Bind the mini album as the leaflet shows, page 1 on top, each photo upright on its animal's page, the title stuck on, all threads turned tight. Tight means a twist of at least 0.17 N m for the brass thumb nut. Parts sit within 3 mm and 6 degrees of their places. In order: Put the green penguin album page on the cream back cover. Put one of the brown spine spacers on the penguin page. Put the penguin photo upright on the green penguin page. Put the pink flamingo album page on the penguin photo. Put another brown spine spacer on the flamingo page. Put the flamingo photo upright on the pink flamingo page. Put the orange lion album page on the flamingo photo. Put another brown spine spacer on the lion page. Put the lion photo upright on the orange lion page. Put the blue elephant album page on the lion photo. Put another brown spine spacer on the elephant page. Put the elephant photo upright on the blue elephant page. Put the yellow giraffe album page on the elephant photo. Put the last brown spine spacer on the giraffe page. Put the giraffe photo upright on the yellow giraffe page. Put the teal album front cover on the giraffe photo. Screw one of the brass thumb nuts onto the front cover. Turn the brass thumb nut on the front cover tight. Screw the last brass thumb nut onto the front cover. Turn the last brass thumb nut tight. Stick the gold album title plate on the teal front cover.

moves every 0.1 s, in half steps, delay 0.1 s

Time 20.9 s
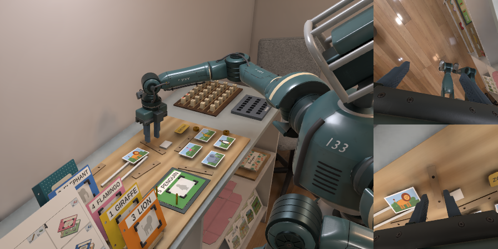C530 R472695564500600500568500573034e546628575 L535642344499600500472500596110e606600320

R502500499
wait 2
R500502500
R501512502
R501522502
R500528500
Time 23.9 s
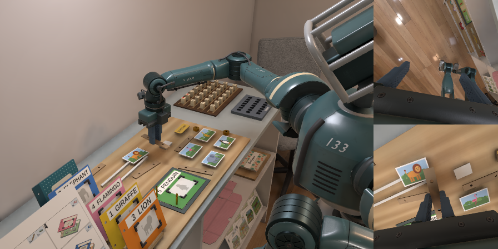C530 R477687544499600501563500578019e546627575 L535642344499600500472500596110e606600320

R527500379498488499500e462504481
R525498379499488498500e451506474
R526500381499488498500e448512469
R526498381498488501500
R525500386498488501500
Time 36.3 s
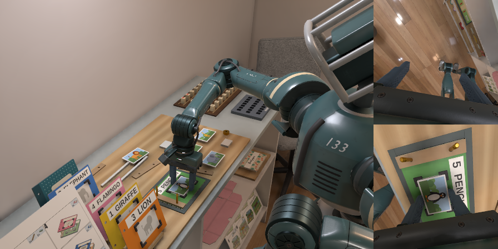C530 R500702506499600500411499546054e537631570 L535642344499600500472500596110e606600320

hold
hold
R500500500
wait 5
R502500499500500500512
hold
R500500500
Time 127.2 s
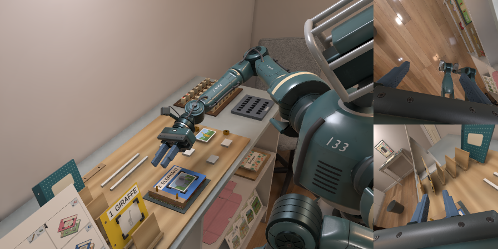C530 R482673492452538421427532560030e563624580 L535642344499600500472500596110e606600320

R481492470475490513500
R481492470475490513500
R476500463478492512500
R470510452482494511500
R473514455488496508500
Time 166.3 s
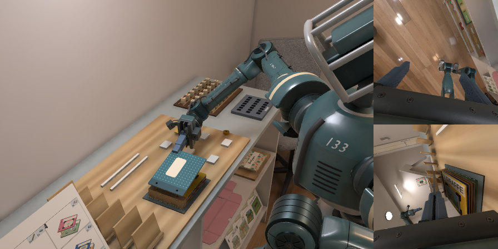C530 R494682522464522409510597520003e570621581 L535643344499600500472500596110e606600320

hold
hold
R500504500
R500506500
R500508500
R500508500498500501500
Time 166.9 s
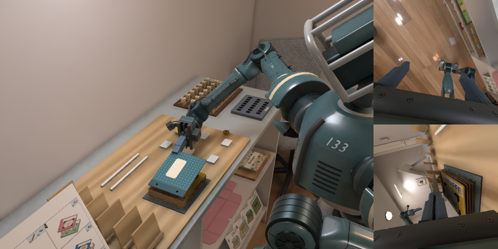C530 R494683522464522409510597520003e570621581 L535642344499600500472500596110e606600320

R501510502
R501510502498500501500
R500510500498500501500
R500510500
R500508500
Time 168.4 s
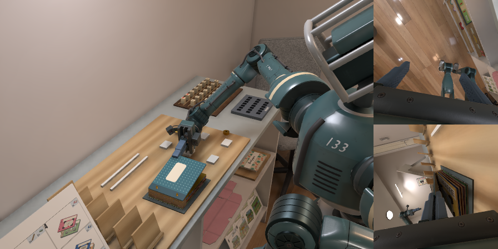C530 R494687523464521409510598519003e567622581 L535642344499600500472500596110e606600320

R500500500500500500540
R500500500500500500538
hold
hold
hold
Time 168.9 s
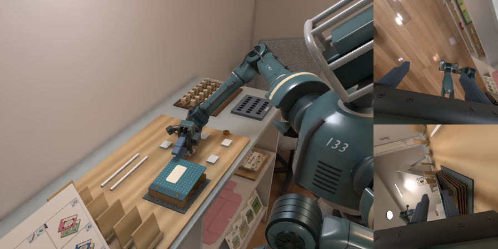C530 R494687523464521409510598519035e567622581 L535642344499600500472500596110e606600320

hold
R503500505
R508500514
R512498522
R513492524
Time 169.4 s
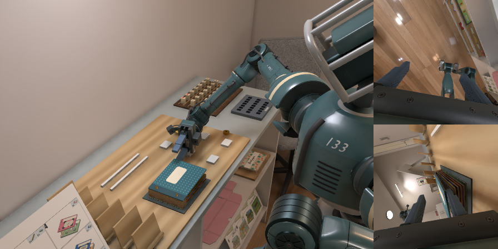C530 R495687524464521409510598519046e567622581 L535643344499600500472500596110e606600320

R512474522
R510454520501496502500
R513454525507482511500
R518470535514464521500
R519490540517452526500
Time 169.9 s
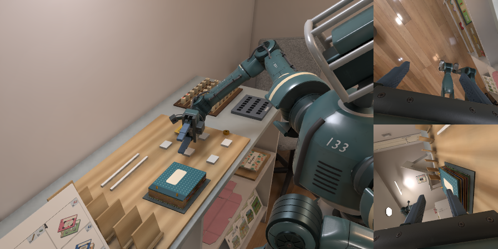C530 R498679531468522408505598521046e573619581 L535642344499600500472500596110e606600320

R519506538518446528500
R519514538518446528500
R519516540520446530500
R517516541520446530500
R518516543520446530500
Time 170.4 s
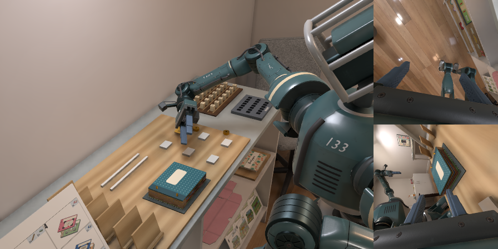C530 R504680542507536407466589532046e564622580 L535642344499600500472500596110e606600320

R516516543520446530500
R514516546520446530500
R513516548521446532500
R514516552521448532493
R513514555521450532500
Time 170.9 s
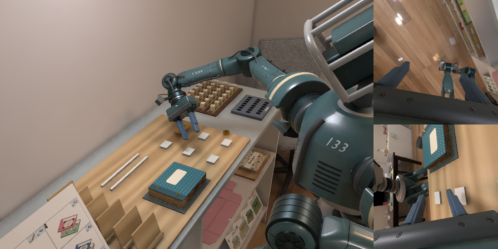C530 R508684555536560428429567520046e557624579 L535642344499600500472500596110e606600320

R511514557522450534500
R510512561522450535500
R509512564523452537500
R508510566523454537500e546492510
R506508569523456539500e556496510
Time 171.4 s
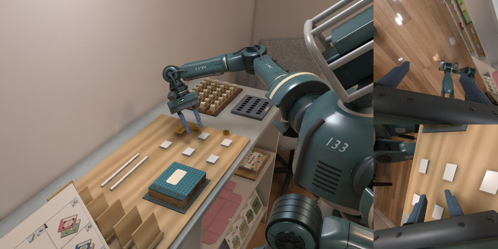C530 R511688571538584462408538492039e562622580 L535642344499600500472500596110e606600320

R506508569524456541500
R507508571521456540500
R504512567521458538500
R502520562520462536500
R503524541513474525500
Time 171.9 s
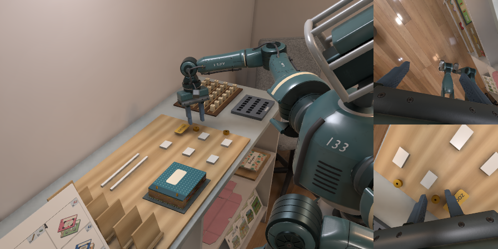C530 R513690591512599493410508457039e579619581 L535643344499600500472500596110e606600320

R503526518505488511500
R499518504
hold
hold
R502510499
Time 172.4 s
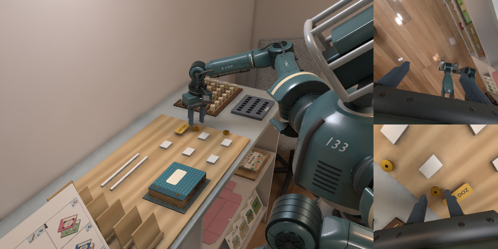C530 R513695596500600500416500446039e583619581 L535643344499600500472500596110e606600320

R501518502
R499524502
R500526500
R499522498
R499516498
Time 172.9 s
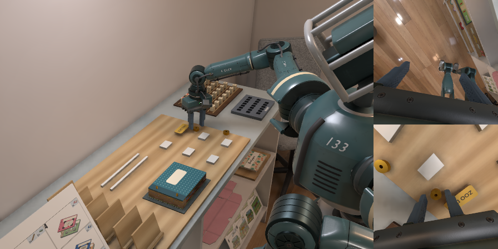C530 R513700596501600500415500447039e582619581 L535642344499600500472500596110e606600320

R500510500
hold
hold
R500500500501500502461
hold
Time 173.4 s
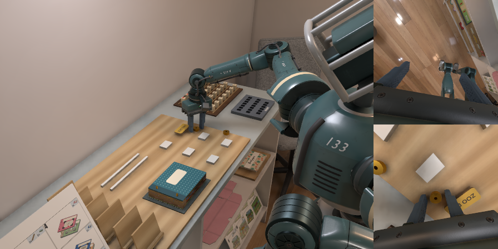C530 R513703596500600500415500447039e581619581 L535642344499600500472500596110e606600320

R500500500500500500500
hold
hold
hold
R500486500e506506500
R500470500
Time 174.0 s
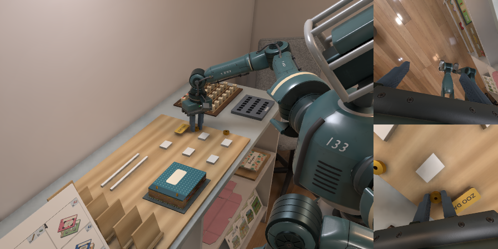C530 R513703596500600500415500447023e581619581 L535642344499600500472500596110e606600320

R499446496500498500500
R495430483500492500500
R483440446500476500500
R471462408499458498500
R465482387499446498500e469506502
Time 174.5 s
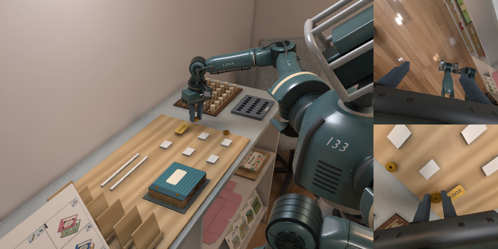C530 R511689591499600500420499439023e585618581 L535642344499600500472500596110e606600320

R464494381500444500500e461512502
R461498380498444501500e449514501
R463498379498444501500e437512498
R464500381500444500500e428514495
R464500381500444500500
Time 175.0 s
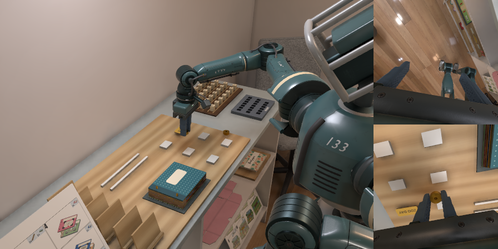C530 R501686558500600500462500407023e572621581 L535642344499600500472500596110e606600320

R464498381498442501500
R464498381498444499500
R464500381499444498500
R462500382500444500500
R464500381498444501500
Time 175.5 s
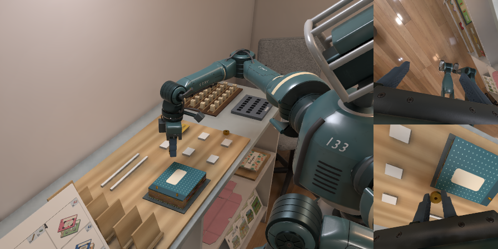C530 R491686525501600500516500401023e547626575 L535642344499600500472500596110e606600320

R464498383498446501500e407508438
R468500397501452502500e418508435
R473504416501460502500e437508443
R486516450498476501500
R493520481498490501500
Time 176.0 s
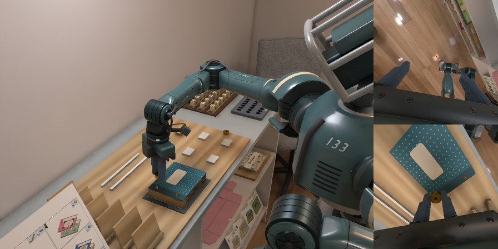C530 R482686496500600501560500420023e523630558 L535643344499600500472500596110e606600320

R499514496
hold
R500500500
hold
hold
R500502500
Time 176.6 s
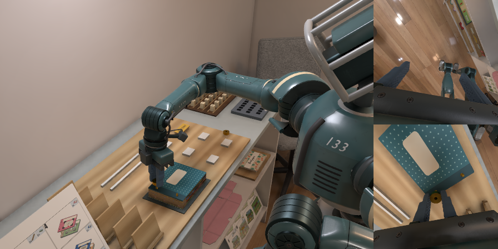C530 R481689493500600500564500423023e521631557 L535642344499600500472500596110e606600320

R502506499
R502508499
R502508499
R500508500
R501508502
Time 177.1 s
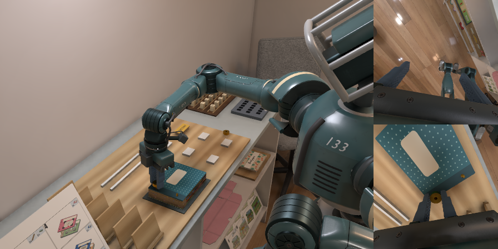C530 R481691493500600500564500423023e521631557 L535642344499600500472500596110e606600320

R501506502
R500506500
R500504500
R500504500
R500500500
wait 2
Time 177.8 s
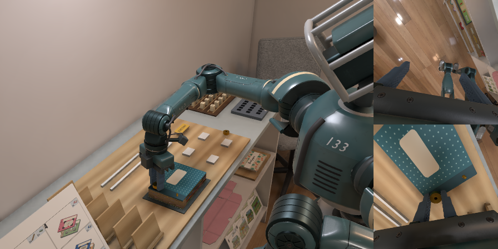C530 R481692493500600500564500423023e521632557 L535643344499600500472500596110e606600320

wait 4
R500500500500524500500
R500500500500552500500
R500500500500578500500
R500500500500600500500
R500500500500608500500
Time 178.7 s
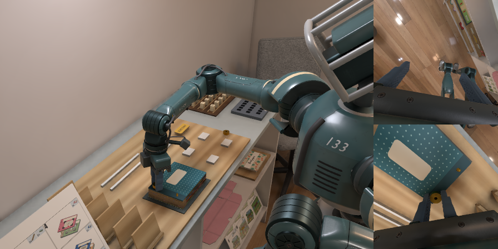C530 R481692493500600500533500405023e521632557 L535642344499600500472500596110e606600320

R500500500500610500500
R500500500500612500500
R500500500500612500500e497496497
R500500500500610500500
R500500500500610500500
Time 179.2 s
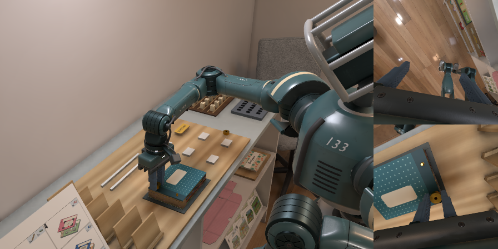C530 R481692493500600500433500425023e521633556 L535642344499600500472500596110e606600320

R500500500500612500500
R500500500500612500500
R500500500500610500500
R500500500500610500500
R500500500500612500500e500500500
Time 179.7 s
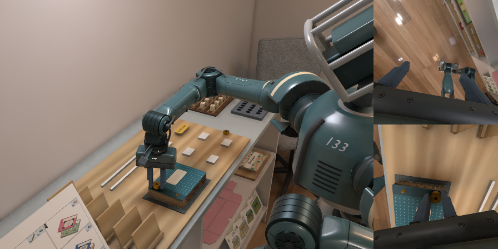C530 R481692493500600500402500522023e522634556 L535642344499600500472500596110e606600320

R500500500500612500500
R500500500498612501500
R500500500498610501500
R500500500500610500500e501496502
R500500500499612498500
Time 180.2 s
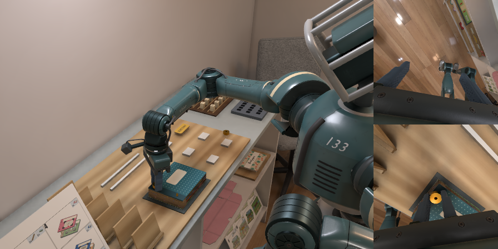C530 R481692493500600500472500596023e522635556 L535642344499600500472500596110e606600320

R500500500498612499500
R500500500500610500500
R502500499500610500500
R502500499498612501500
R500500500500612500500
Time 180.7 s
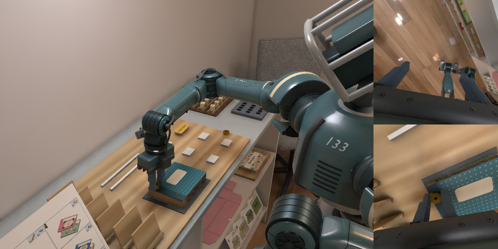C530 R481692493500600500570500571023e522636556 L535642344499600500472500596110e606600320

R500500500500606500500
R500500500498588501500e500498500
R500500500500562500500
R500500500500534500500
hold
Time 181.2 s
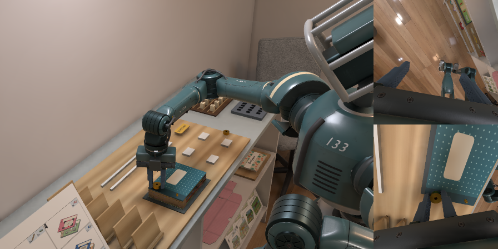C530 R481693493500600500600500492023e522636556 L535643344499600500472500596110e606600320

hold
hold
R500500500500500500510
R500500500500500500508
hold
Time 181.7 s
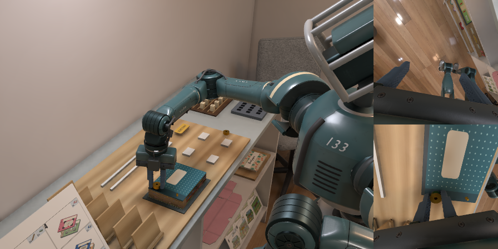C530 R481693493500600500599500487028e522636556 L535642344499600500472500596110e606600320

hold
R500500500500496500500
R500500500500476500500
R500500500500452500500
R499500498500424500500
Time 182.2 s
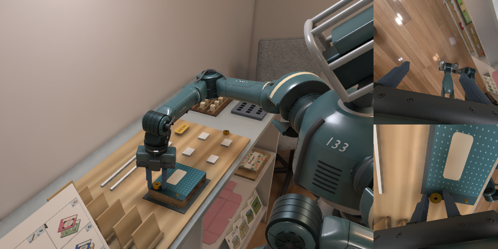C530 R481693493500600500600500500031e522636556 L535642344499600500472500596110e606600320

R499500498500400500500
R500500500500390500500
R500500500500388500500
R500500500500388500500e501490504
R500500500500388500500
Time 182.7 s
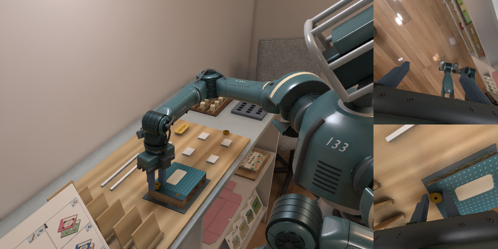C530 R481693493500600500557500582031e522636556 L535642344499600500472500596110e606600320

R500500500500388500500
R500500500500388500500
R500500500500390500500
R500500500500390500500
R500500500498388501500
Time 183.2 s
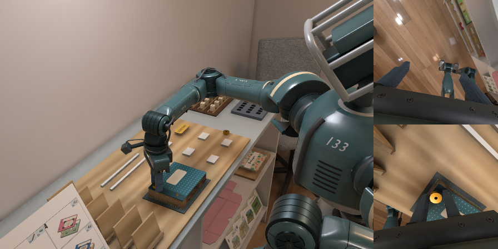C530 R481692493500600500455500589031e522635556 L535643344499600500472500596110e606600320

R500500500498388501500e501492502
R501500502500388500500
R500500500500388500500
R500500500500388500500
R500500500500390500500
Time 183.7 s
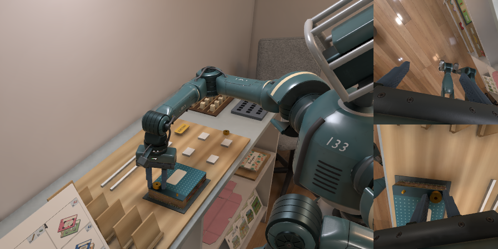C530 R481693493500600500400500503031e522634556 L535643344499600500472500596110e606600320

R500500500500390500500
R500500500500388500500
R500500500500388500500e501490504
R500500500500388500500
R500500500500390500500
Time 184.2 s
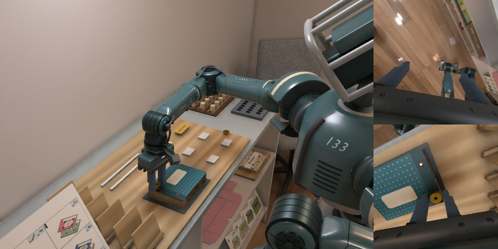C530 R481693493500600500449500414031e521633556 L535642344499600500472500596110e606600320

R500500500500388500500
R500500500500388500500
R500500500500394500500
R500500500500414500500
R500500500500436500468
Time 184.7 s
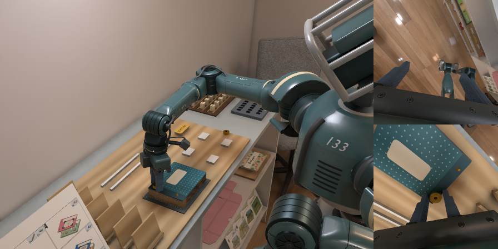C530 R481692493500600500547500412031e521633556 L535642344499600500472500596110e606600320

R500500500500466500500
R500500500500490500500
hold
R500500500500504500500
R500500500500524500500
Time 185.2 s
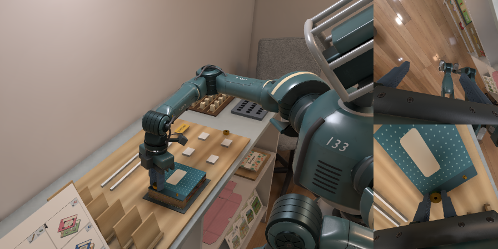C530 R481692493500600500565500424023e521633556 L535642344499600500472500596110e606600320

R500500500500550500500e501496502
R500500500500578500500
R500500500500600500500
R500500500500610500500
R502500499500610500500
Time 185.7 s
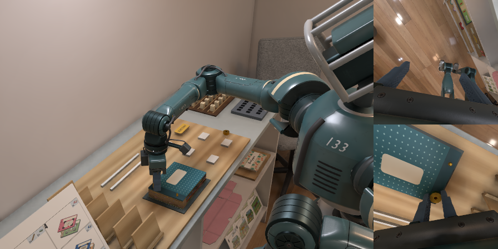C530 R481692493500600500503500400023e521633556 L535642344499600500472500596110e606600320

R502500499500610500500e500498500
R500500500500612500500
R500500500500612500500
R500500500500612500500
R500500500500612500500
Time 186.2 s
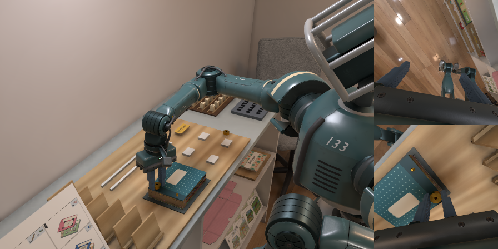C530 R481693493500600500414500449023e521633556 L535642344499600500472500596110e606600320

R500500500500612500500
R500500500500610500500e501498502
R500500500500610500500
R500500500500612500500
R500500500500612500500
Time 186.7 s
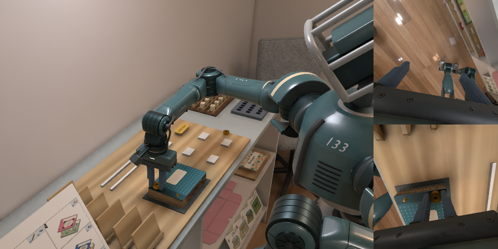C530 R481693493500600500414500550023e521634556 L535643344499600500472500596110e606600320

R500500500500612500500
R500500500500612500500
R500500500500612500500e500500500
R500500500500612500500
R500500500500612500500
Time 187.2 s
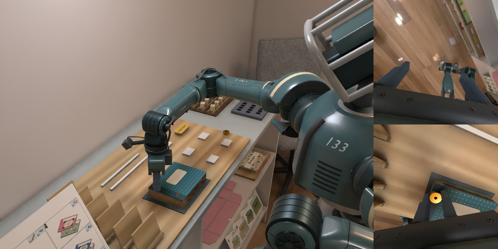C530 R481693493500600500503500600023e522635556 L535642344499600500472500596110e606600320

R500500500500610500500
R500500500500612500500e500498500
R500500500500612500500
R500500500500610500500
R500500500500608500500
